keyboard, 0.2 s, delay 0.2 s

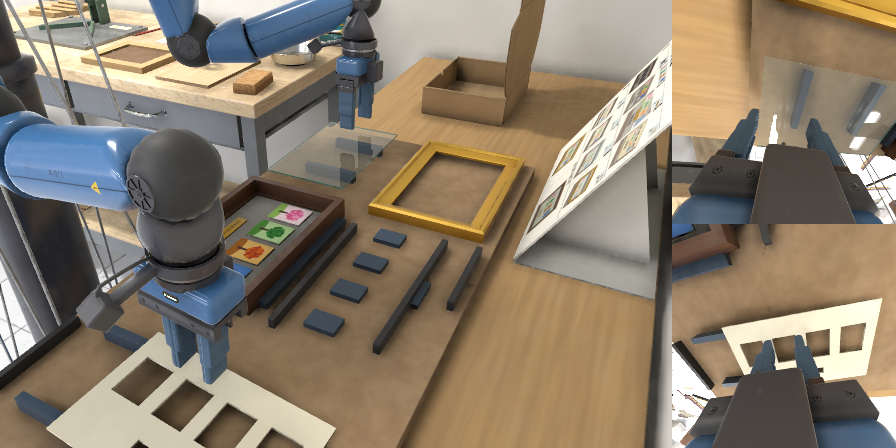R -149 436 414, -7 100 5, 87 9 -49, 30. L 34 436 1059, -3 100 -7, -47 -8 -88, 69. Base. Camera 515, -1 55 84, 100 2 0

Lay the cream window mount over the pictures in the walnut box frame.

R> d1 f13 s7
